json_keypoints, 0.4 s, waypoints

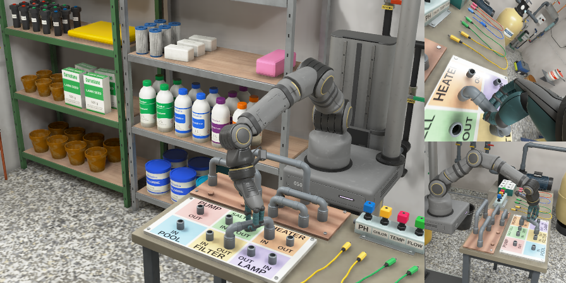R 575 20 931, -12 -16 -98, 54 82 -20, 16, tips 13 23 105, 18 51 105, 4 51 105. Base. Camera 1722 659 1752, -76 -50 -42, -55 84 0
{"arm": {"points": [589.3, 39.5, 1048.2, 565.1, 5.3, 934.3, 584.2, 34.5, 927.1], "thumb": [12.8, 23.2, 104.6], "index": [17.5, 51.5, 104.8], "middle": [4.1, 51.3, 105.2]}, "base": [0.0, 0.0, 0.000]}

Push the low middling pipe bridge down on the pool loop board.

{"arm": {"points": [588.9, 37.9, 1064.3, 561.0, 3.5, 950.8, 585.6, 36.6, 942.5], "thumb": [12.8, 19.9, 104.6], "index": [17.5, 55.8, 104.8], "middle": [4.1, 55.5, 105.2]}}
